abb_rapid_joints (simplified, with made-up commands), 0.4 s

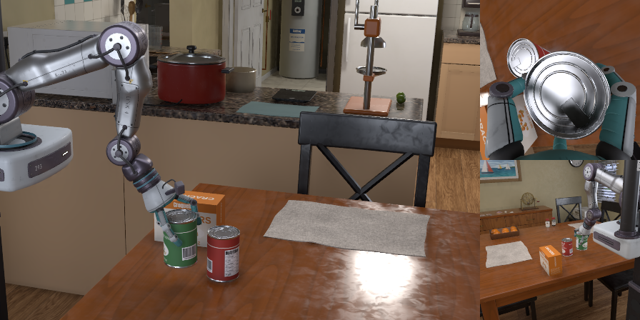R joints -9 59 131 -46 155, 452 63 929, 58 9 -81, -66 -53 -53, 75, tips 0 -37 123, 45 26 123, -37 21 123. Torso joints 766. Camera 936 -1289 1538, -24 92 -29, 97 26 2
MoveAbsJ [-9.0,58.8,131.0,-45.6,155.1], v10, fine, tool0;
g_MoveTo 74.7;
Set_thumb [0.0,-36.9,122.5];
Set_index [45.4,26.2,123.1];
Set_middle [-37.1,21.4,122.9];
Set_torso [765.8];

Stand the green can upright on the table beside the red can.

MoveAbsJ [-6.3,61.7,128.8,-46.1,154.6], v60, fine, tool0;
g_MoveTo 59.5;
Set_thumb [0.0,-34.7,122.4];
Set_index [13.4,18.7,119.1];
Set_middle [-7.1,16.4,115.9];
